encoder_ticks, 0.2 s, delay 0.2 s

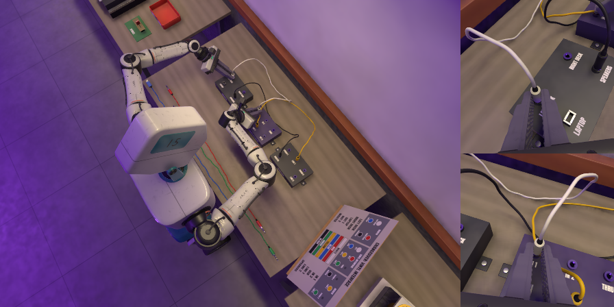R joints 78 -12 -102 78 34 -76 90, 533 165 72, 70 12 -70, 20 -98 3, 12. L joints 64 78 -81 81 128 -48 -66, 533 409 70, 46 -51 -73, -75 -66 -1, 12. Torso joints 405. Base. Camera 139 -371 1459, 11 29 -95, 84 -53 -6
2938,1915,892,2934,2435,1179,3073,12,2778,2930,1129,2971,3500,1507,1292,12,405,0,0,2048

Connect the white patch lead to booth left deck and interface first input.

2920,1911,886,2905,2441,1202,3065,0,2780,2923,1129,2962,3500,1496,1292,0,403,0,0,2048
